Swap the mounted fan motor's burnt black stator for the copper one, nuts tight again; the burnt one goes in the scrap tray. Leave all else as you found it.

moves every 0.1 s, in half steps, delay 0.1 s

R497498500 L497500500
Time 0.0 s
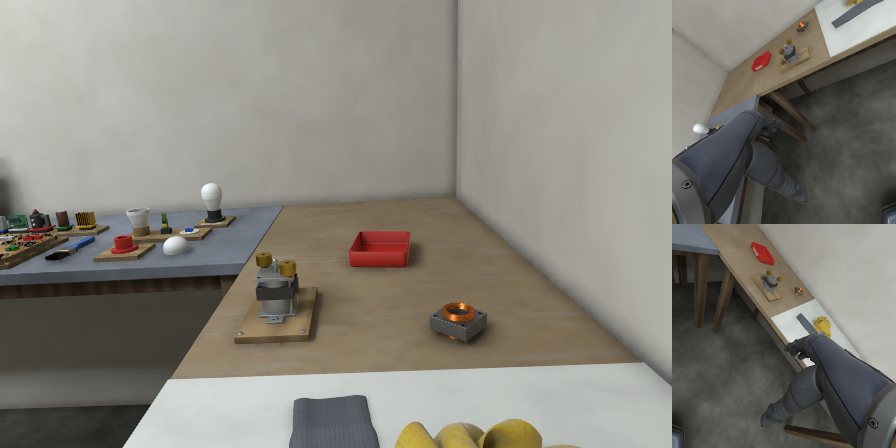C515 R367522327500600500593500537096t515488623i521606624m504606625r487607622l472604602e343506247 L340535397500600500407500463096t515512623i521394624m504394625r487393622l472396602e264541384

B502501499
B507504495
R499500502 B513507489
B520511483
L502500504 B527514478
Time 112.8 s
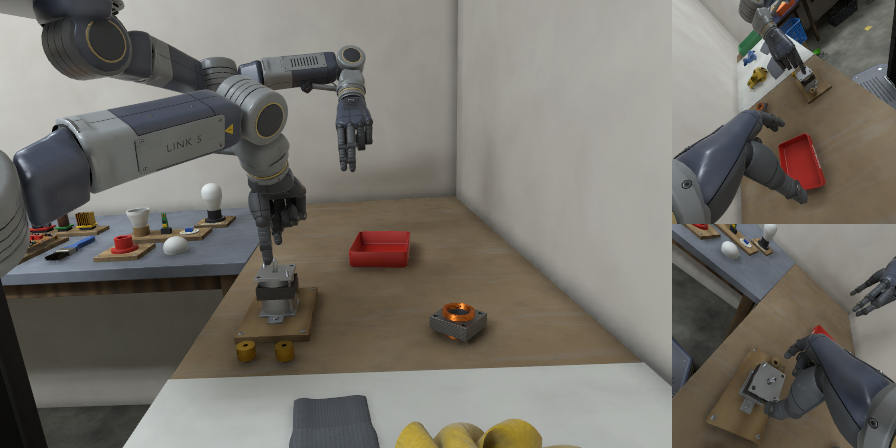C515 R472551412500600500503500600051t515502624i515592625m506544574r490540566l478540559e427513326 L503527488500600500502500600096t515512623i524395624m506394625r490460566l479461560e433481504

R497544498t500503500i500498500m500499500
R496538499500500500500t500501500i500499500m500500501
R497524498m500500501
hold
hold
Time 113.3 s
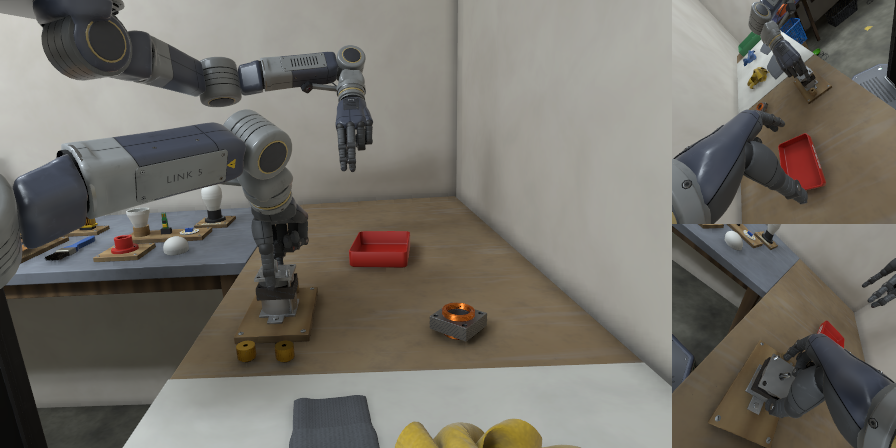C515 R471559412500600500502500600045t515505624i515588625m506543575r490540566l478540559e425516327 L503527488500600500502500600096t515512623i524395624m506394625r490460566l479461560e433481504

Rt500505500i500495500
Ri500494500
Rt500505500i500494500
Rt500505500i500495500
Rt500504500i500495500
Rt500499500i499500500
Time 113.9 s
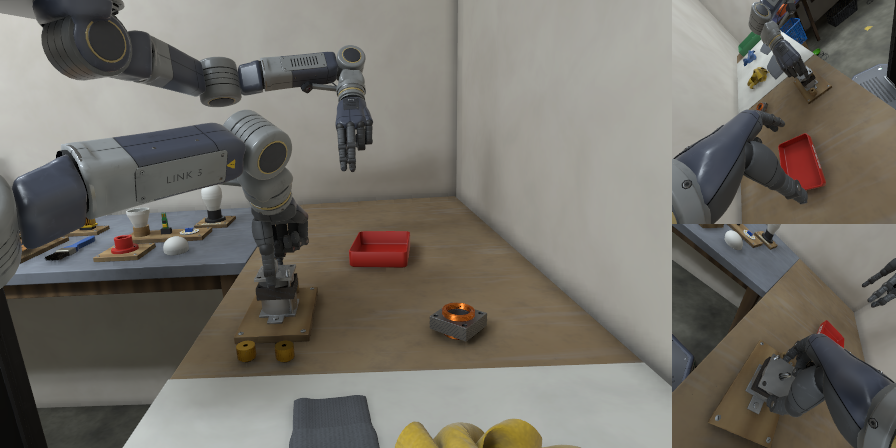C515 R472559412500600500502500600037t515511624i515582625m506543575r490540566l478540559e425516327 L503527488500600500502500600096t515512623i524395624m506394625r490460566l479461560e433481504

Rt500509500i500490500m500500498r500500499l501500499
Rt501521498i502479497m500500497r500500497l501500498
Rt502530495i503471494m500500497l501500497
Rm500500497r500500497
Rt502531493i503471493m500500497r500500497l500500498
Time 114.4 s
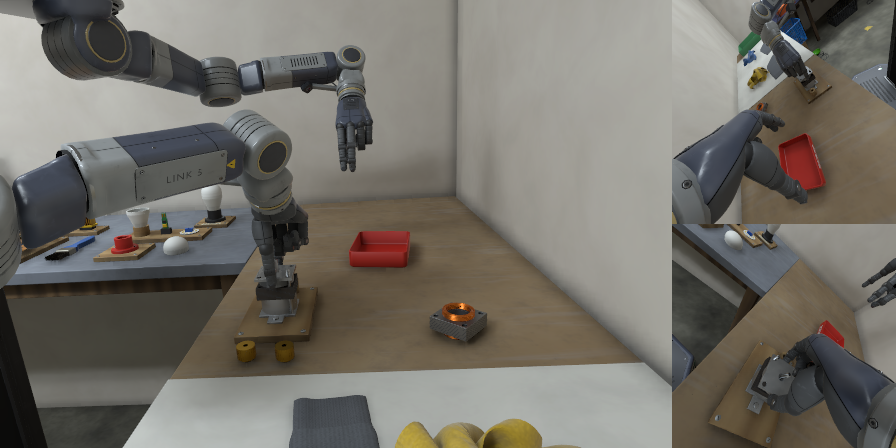C515 R472559412500600500502500600034t515512625i515579625m506544572r490540563l479540557e425516327 L503527488500600500502500600096t515512623i524395624m506394625r490460566l479461560e433481504

Rm500500497r500500497l500500498
Ri504470493m500500497r500500497l500500498
R497496500m500500497r500500497l501501498 Lt500496501i500507501m500504500
R498480499 Lt500488501i500513501m500512500
R498462499m500500497r500501498l500501498 Lt500489501i500507501m500512500
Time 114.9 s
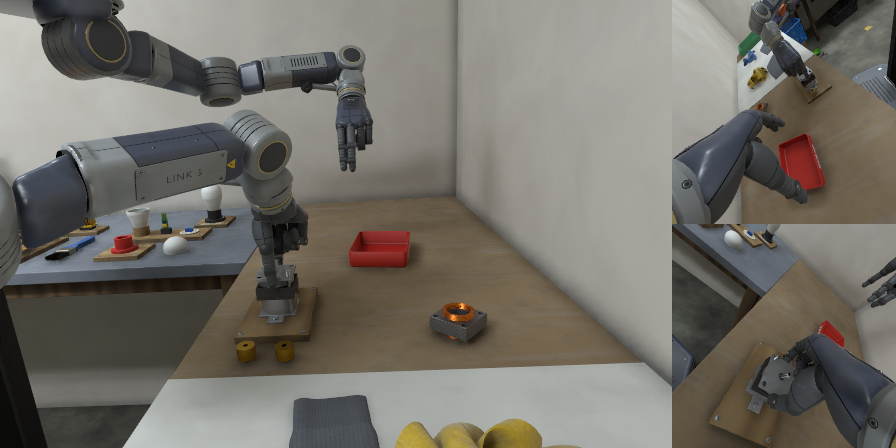C515 R472558412500600500502500600033t515513624i516580626m506544567r491540559l479540554e425515327 L503527488500600500502500600096t515510624i524399625m506396625r490460566l479461560e433481504

R497454498 Lt500494500i500505500m500505500
R497452498m500500497l500500498 Lt500498500i499500500
R498452493m500501498r499501499l500501498 Lt500491501i500506500m500504500r500500499l500500499
R498456486e513480490 L497498495t500498500i500502500m500504500r501500500
R499464469 L488504477t500490500i500504500m500505500r500500499
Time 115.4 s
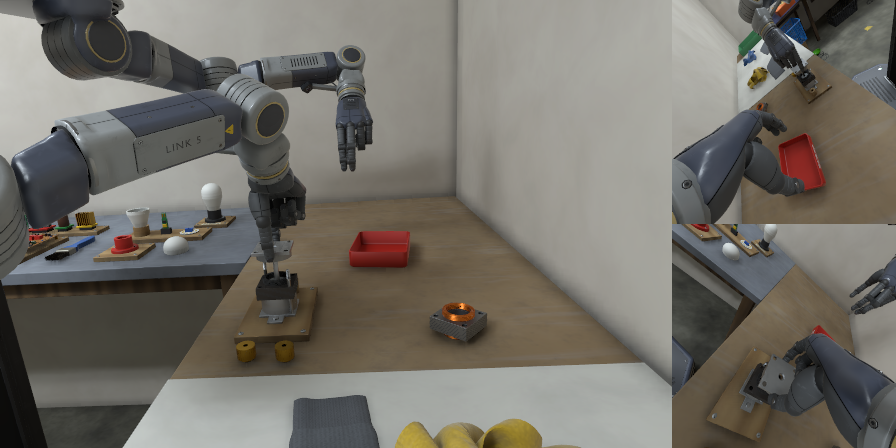C515 R472546411500600500502500600034t515513624i516580626m506544563r490541557l478541551e428511325 L503527488500600500502500600075t515497625i524408626m506406625r490460566l479461560e433481504

R501474447t503530494r500501499 L478508454t500503500i500499500m501500500r500500501
R502482424 L470512432t500503500
R502488407 L462516416m500499500e469528506
R503492400 L460520409e472528503
R504492398 L460522406e477528500
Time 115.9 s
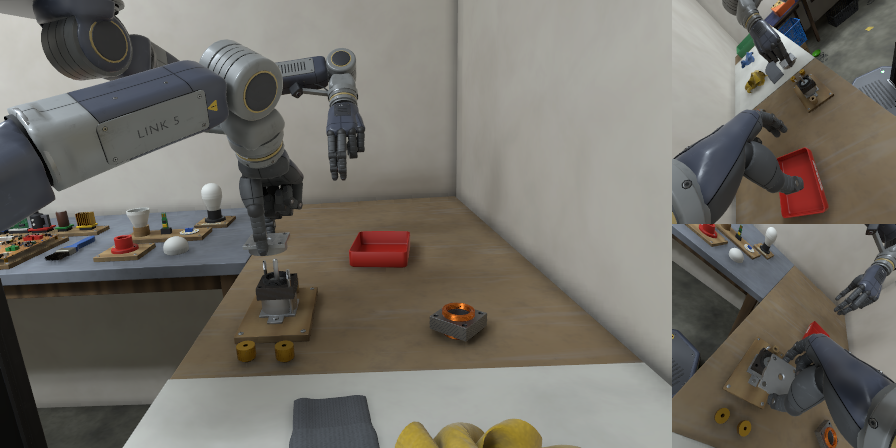C515 R473541392500600500502500600034t515513625i516580626m506545563r490542556l478542551e423513312 L496531472500600501502499600076t515498625i524408626m506408625r490460567l478461559e424488506

R506490400 L460522406e483528496
R506490400 L460520406e489528494
R504492398 L460520406e493528492
R504492398 L460520406e502526488
R505490401 L460520406e504524488
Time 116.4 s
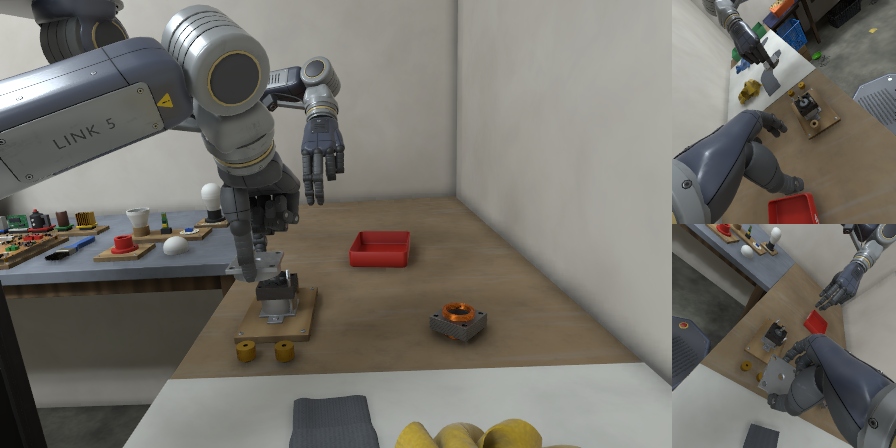C515 R474539364500600500502500600034t515513625i516580626m506545563r490542556l478542551e415513300 L485538446500600500502500600076t515499625i524408626m506408625r490460567l478461559e421495504

R504492408 L461522405e511522486
R502494427 L460522406e515522484
R500494449 L460520409e522520482
R500496474 L464518417e525518482
L471518431
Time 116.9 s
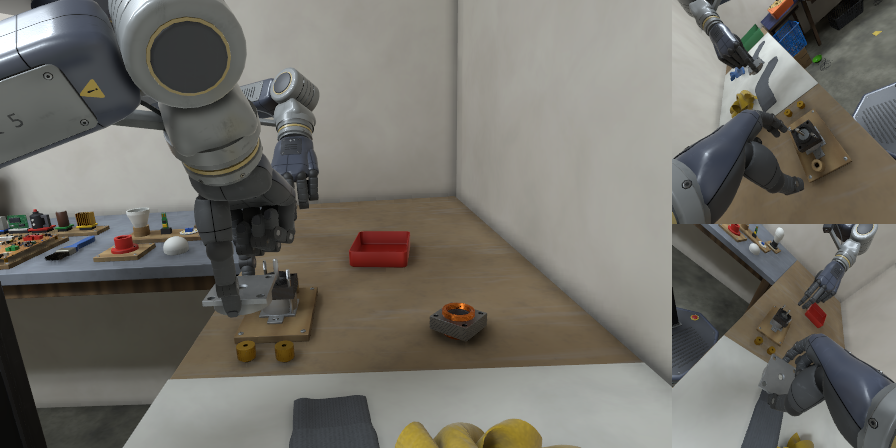C515 R475537344500600500502500600034t515513625i516580626m506545563r490542556l478542551e411512294 L475544420500600501502499600076t515499625i524408626m506408625r490460567l478461559e425501500

L481518457
R497498500 L488518480
L495514493
Rt504530494r500501500 L498508499
hold
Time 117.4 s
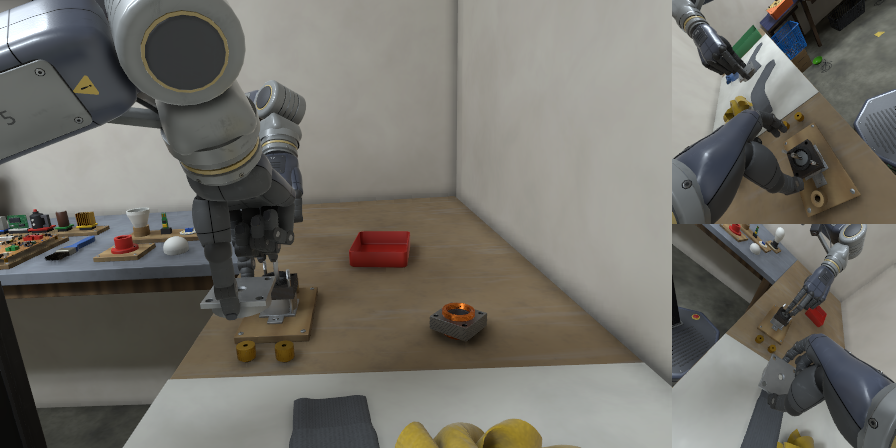C515 R475537344500600500502500600034t515513625i516580626m506545563r490542556l478542551e411512294 L471548412500600500502500600076t515499625i524408626m506408625r490460567l478461559e427504498

hold
hold
hold
L497498500
L496496499
hold
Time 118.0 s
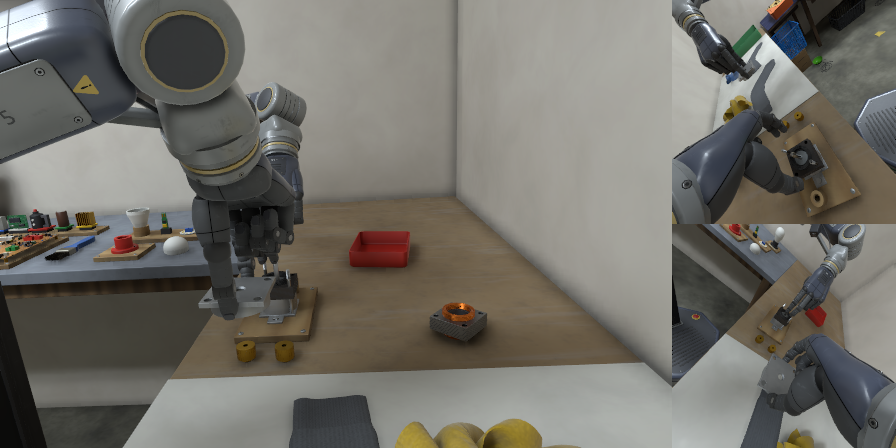C515 R475537344500600500502500600034t517513625i516579626m506545563r490543556l478542551e411512294 L471549412500600500502500600076t515499625i524408626m506408625r490460567l478461559e427504498

hold
hold
L498518499m500501500r500500499
L497538498t500491500i500504500m500505499r500500498
L497548498t500498500i500502500m500503500r500500499
L498552499t500492500i500504500m500504500
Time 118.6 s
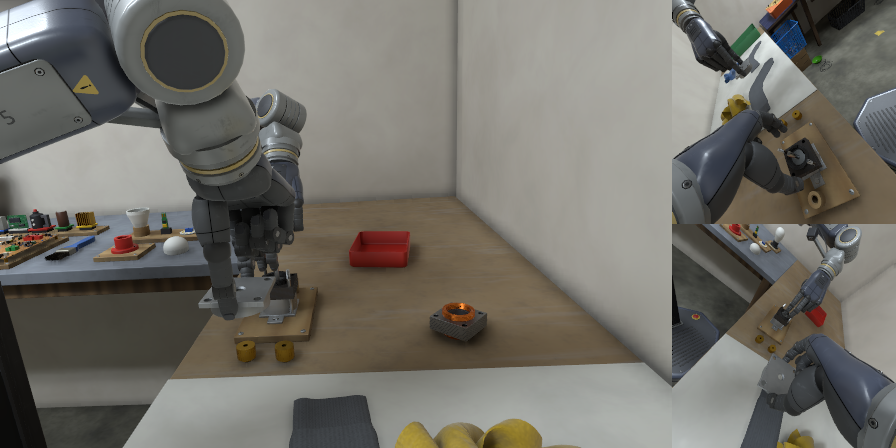C515 R475537344500600500502500600034t517513625i516579626m506545563r490543556l478542551e411512294 L471554412500600500502500600070t515495625i524410626m506410625r490460565l478461559e425507496

L498546499t501480498i499511500m500511499r500500498l501499498e496514492
Rt501530493 L498536499t500497500i500501500m500502500r500500501l501500500e498508493
L496520499t500506500m500497501l500500501
Lt499510500i501494500m500494501
Li500498499
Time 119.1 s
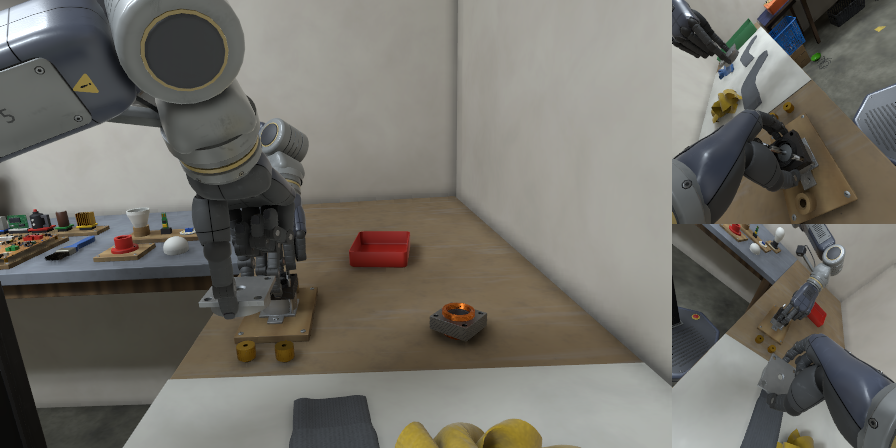C515 R475537344500600500502500600034t516513624i516580626m506545563r490543556l478542551e411511294 L471564412500600500502500600064t515491625i523413626m506413626r490460566l479461559e423510495

Lt500497500i500503500m500505500
Lm500505500
Li500505500m500505500
Lt500496500i500504500m500505500
Li500504500m500505500
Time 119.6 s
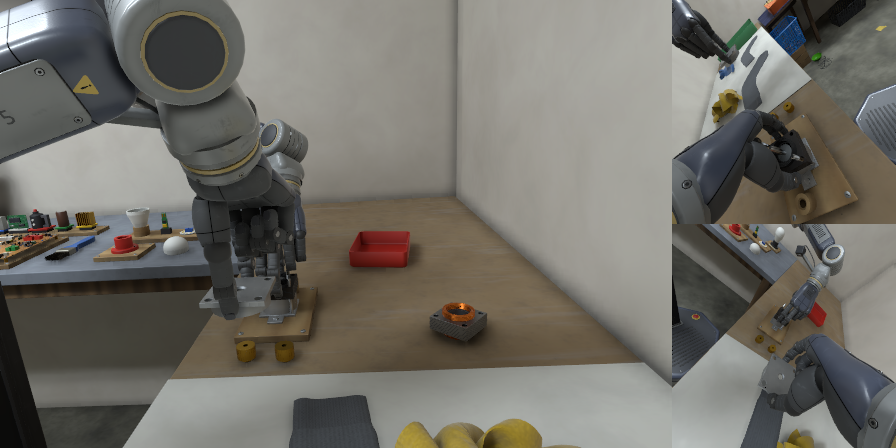C515 R475537344500600500502500600034t516513624i516580626m506545563r490543556l478542551e411511294 L471564412500600500502500600060t515491625i524416625m506416626r490460566l478461560e423510495

Lt500497500i500505500m500501500
Lt500496500i500505500
Lt500495500i500502500m500504499
Lt501481497i499508499m500512497r500499498l501499498
Lt502468493i499516498m500517496r500500497
Lt503465491i499518497m500518495l501500497
Lt503463490i499520497m499520495r500500497l501500497
Lr500500497
Ll500500498
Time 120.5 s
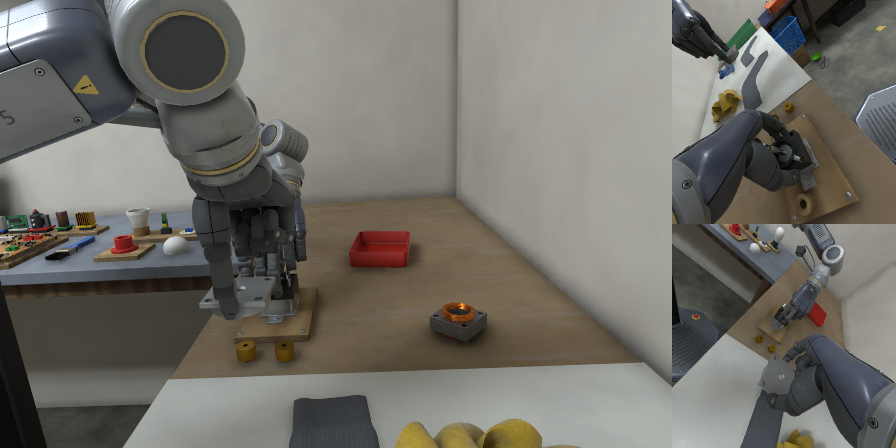C515 R475537344500600500502500600034t516513624i516580626m506545563r490543556l478542551e411511294 L471564412500600500502500600052t515486625i524420625m506420625r490459563l479460556e423510495

Lr499500497l500500498
L497496500
L497480500r500500497l500499498
L496460499
L497448498r500499497l500499498
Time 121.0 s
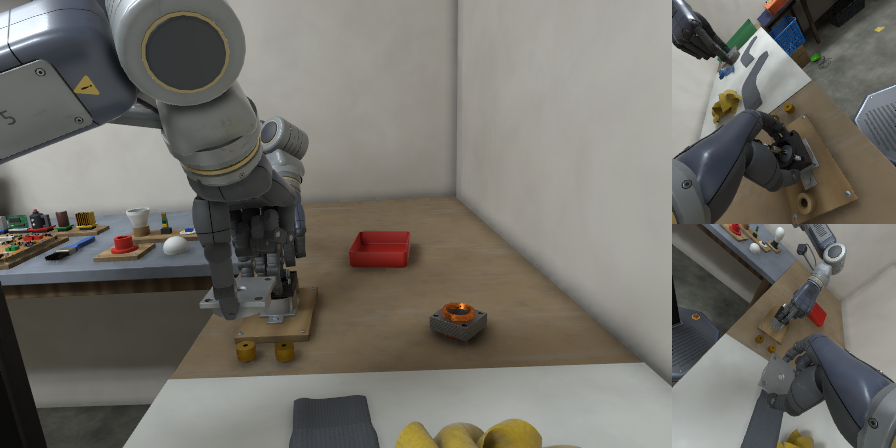C515 R475537344500600500502500600034t516513624i516580626m506545563r490543556l478542551e411511294 L471560412500600500502500600052t515486625i524420626m506420625r490459559l479460553e424508496

L497442498
L497442500
L497444500r500499499l500499499e517476508
L502446504e515476510
L507450513e512476510
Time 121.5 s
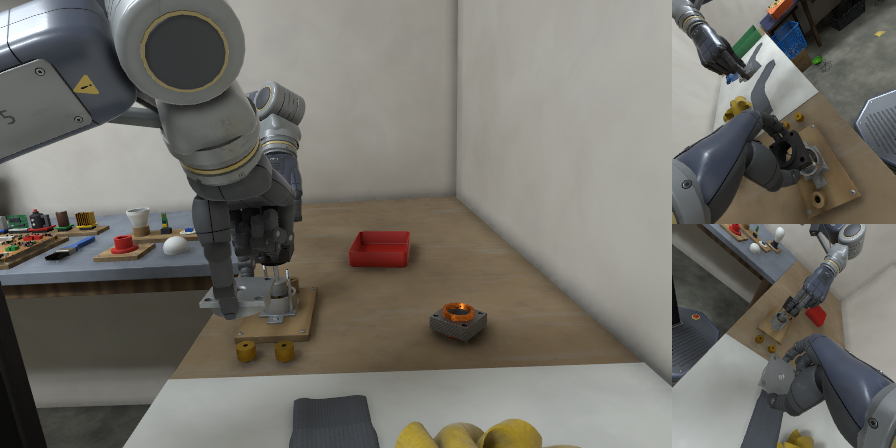C515 R475537344500600500502500600034t516513624i516580626m506545563r490543556l478542551e411511294 L471545412500600500502500600052t515486625i524420626m506420625r490458557l478458551e427503498

L517462527500494500500e501480511
L529476541500486500500e487488513
L541488561500482500500e480492512
L551494577500480500500e480492512
L556498581500478500500e484492510
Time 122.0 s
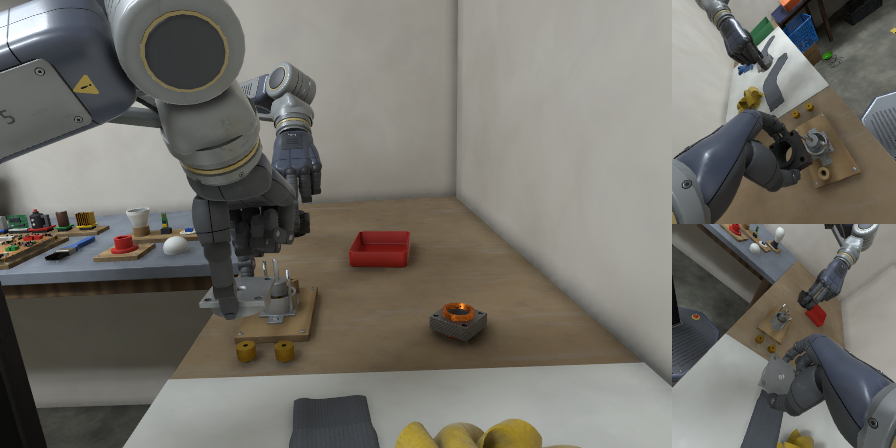C515 R475537344500600500502500600034t516513624i516580626m506545563r490543556l478542551e411512294 L481540426500600500489500599052t515486625i524420626m506420625r490458557l478458551e423499501

L556498581500478500500e491492508
L556496581501478498500e495490506
L553496581501478498500e502488504
L555496582500478500500e507488503
L556498581500480500500e512488502
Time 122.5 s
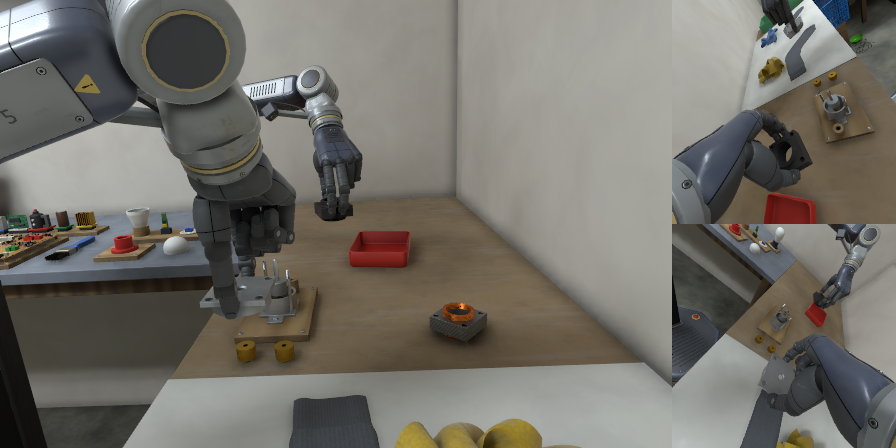C515 R475537344500600500502500600034t516513624i516580626m506545563r490543556l478542551e411512294 L498541449499600499468500595052t515486625i524420626m506420625r490458557l478458551e422497503

L554496579501480498500e518488499
L554496579503478500500e522486497
L554498579501478498500e527486496
L552502575501478498500e528488494
L542526562501482498500e527500488
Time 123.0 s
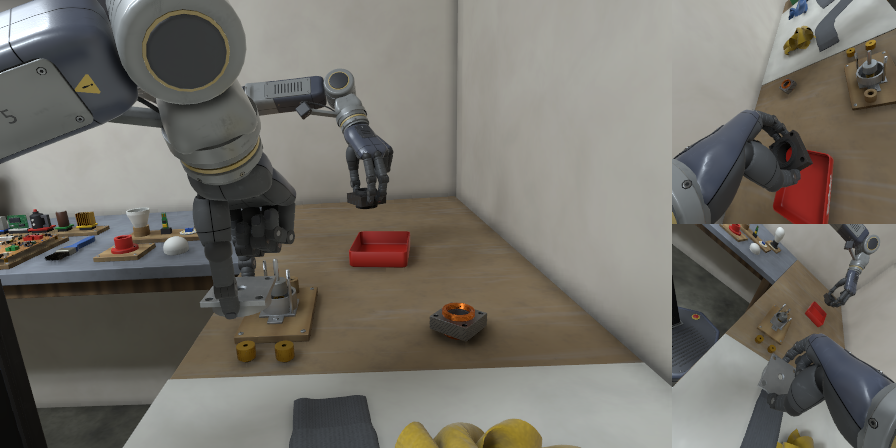C515 R475537344500600500502500600034t516513624i516580626m506545563r490543556l478542551e411512294 L514542471499600499450500586052t515486625i524420626m506420625r490458557l478458551e427494502

L531550545501488498500e524512483
L514566524e518522481
L502564504e511526483
L495546496e506522487
L497524498e505512491
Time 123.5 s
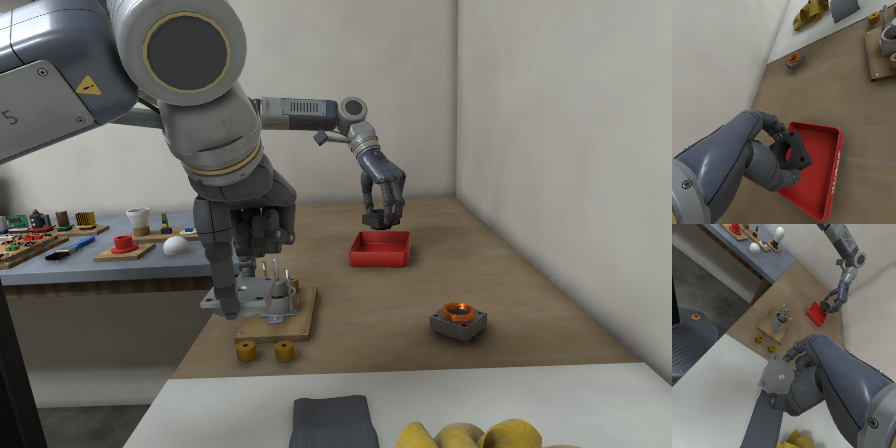C515 R475537344500600500502500600034t516513624i516580626m506545563r490543556l478542551e411512294 L519558477500600500445500584052t515486625i524420626m506420625r490458557l478458551e431499498

L496508499e502504497
L497502498
hold
hold
hold
hold
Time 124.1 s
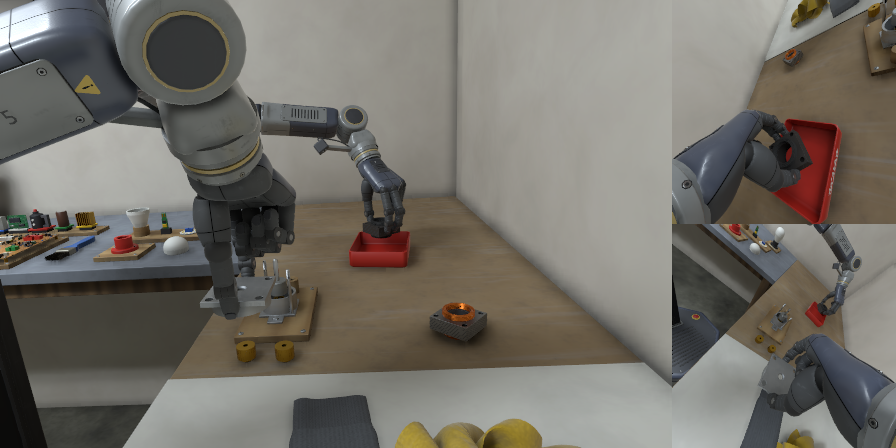C515 R475537344500600500502500600034t516513624i516580626m506545563r490543556l478542551e411512294 L519560477500600500445500584052t515486625i524420626m506420625r490458557l478458551e431500497

L496494499
L495494496
hold
L497494498
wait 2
L496512499
L496528499501500498500
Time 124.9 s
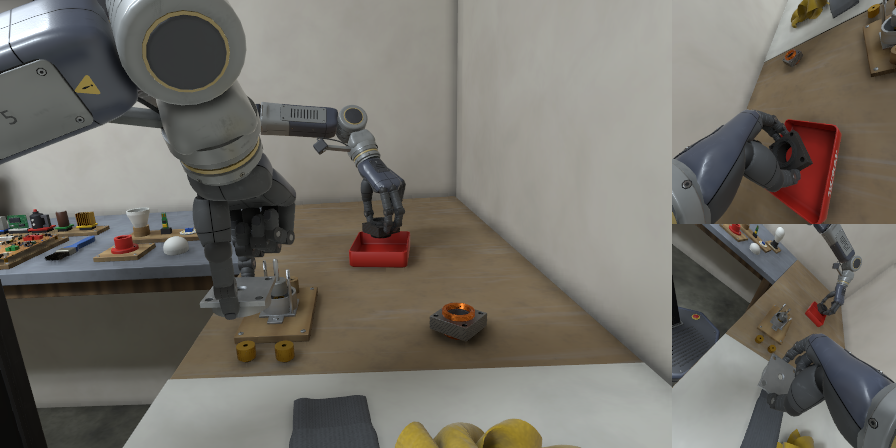C515 R475537344500600500502500600034t516513624i516580626m506545563r490543556l478542551e411512294 L519560477500600500445500584052t515486625i524420626m506420625r490458557l478458551e431501497

L496536499
L496534499
L497524498
L497516498t501472494i498515498m500515497r500499499
L497506498t500490499i499505499m500505499
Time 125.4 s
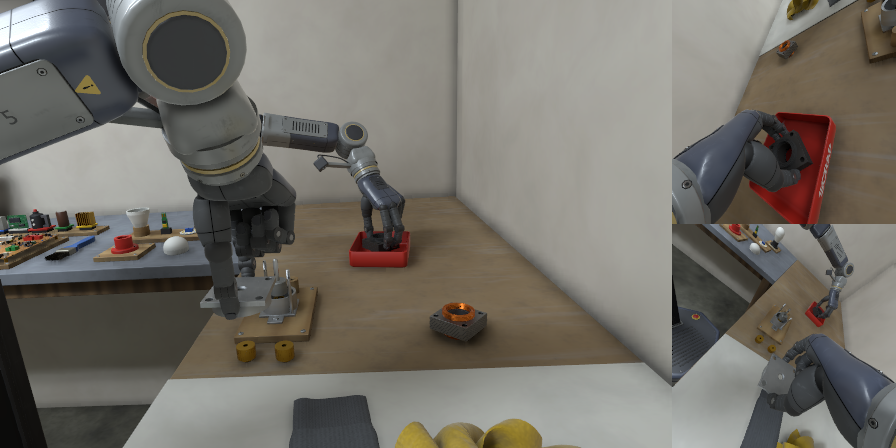C515 R475537344500600500502500600034t516513624i516580626m506545563r490543556l478542551e411512294 L518570477500600500445500584052t515486625i524420626m506420625r490458557l478458551e431505494

Lt500501500i500499500m500499500r500501500
Lt500502500i501498500m500498500r500501501
L497498500t500503500i501497500m500497500
Lt500503500i500496500m500496500
Lt500511499i500489500m500490500r500500503l500502504
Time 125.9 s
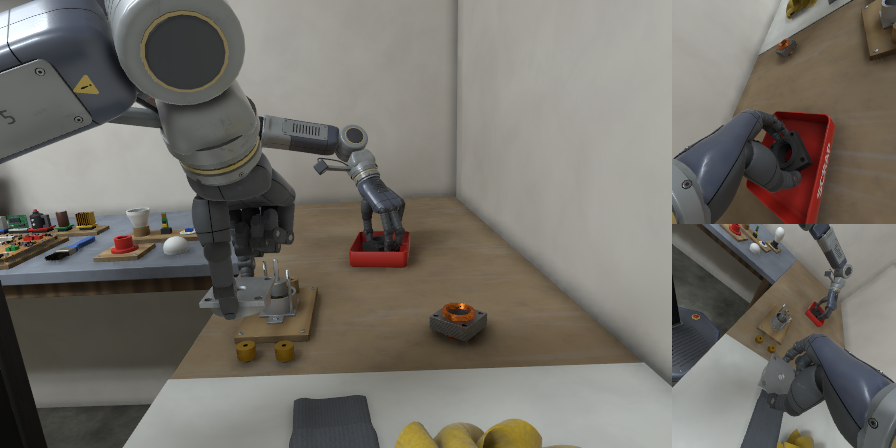C515 R475537344500600500502500600034t516513624i516580626m506545563r490543556l478542551e411512294 L518571477501600500445500584058t515490625i524417625m506417626r490458557l478458551e432505494

Lt500508500i500493500m500492500r500501504l500501503
Lt500505500m500496500l501502506
L498494499r500501506
L498476499t500499500l500500503
L498454496t500499500r500500504l500500502e499478514
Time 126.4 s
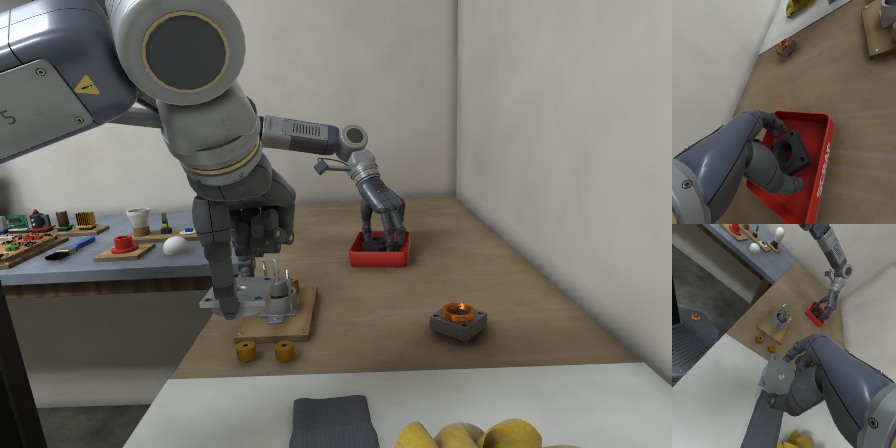C515 R475537344500600500502500600034t516513624i516580626m506545563r490543556l478542551e411512294 L518570477500600500445500584074t515498625i524409625m506409626r490460563l479461557e431505495

L499440489t500499500l500500502e499474517
L503440477t500501500i499498500m500498500e503478512
L507458452500498500500e507486503
L515476427500494500500e515494494
L521488409500492500500e524500486
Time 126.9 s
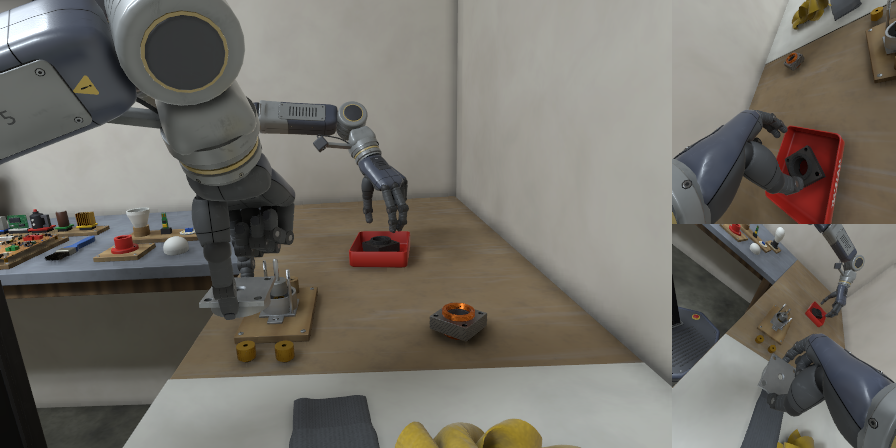C515 R475537344500600500502500600034t516513624i516580626m506545563r490543556l478542551e411511294 L520557470501600501444500583076t515498625i523408626m506408626r490459566l479461559e432500497

L522494399500492500500e531504481
L520496398498494499500e535500479
L522494399498494499500
L522494399500492500500
L522494399500492500500
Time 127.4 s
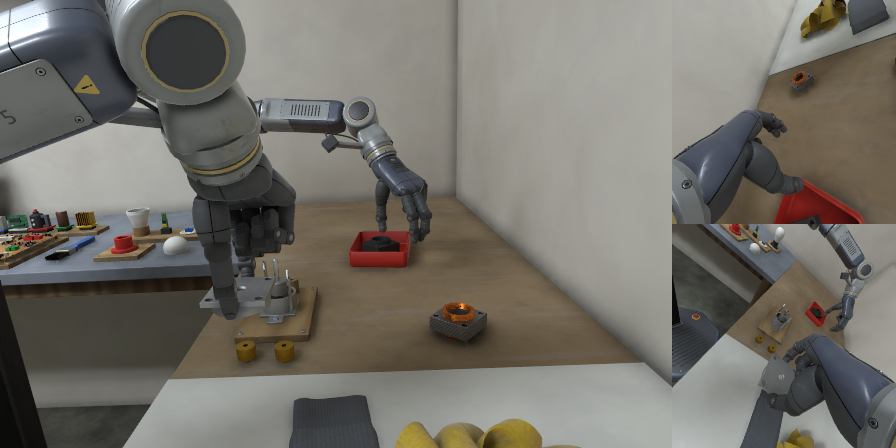C515 R475537344500600500502500600034t516513624i516580626m506545563r490543556l478542551e411511294 L527556442500600500439500579076t515498625i523407626m506408626r490459566l479461559e442499491

L522494399498494499500e550490463
L522494399498494499500
L522494399500492500500
L522494399500492500500
L520496401500494500500e552486439
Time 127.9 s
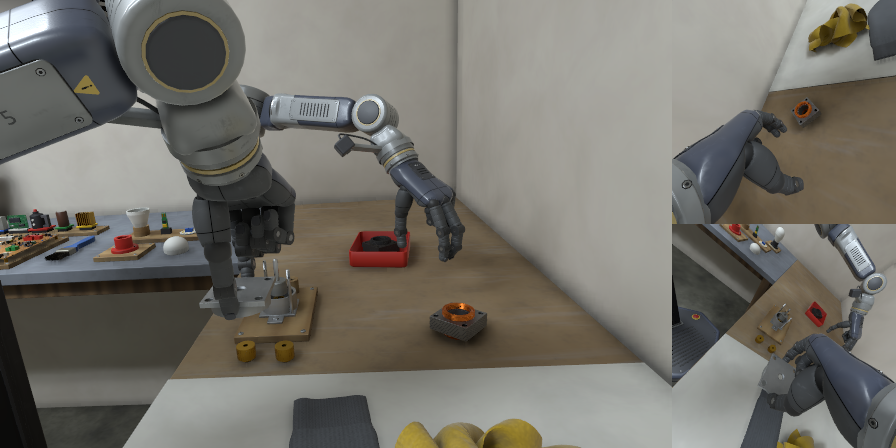C515 R475537344500600500502500600034t516513624i516580626m506545563r490543556l478542551e411512294 L533555414499600500433500574076t515498625i523407626m506408626r490459566l479461559e455497478

L521498404500494497500e548486436
Rt500530494 L518506417500494497500e538494436
L512518433500494500500e526502442
L506524461
L500524487
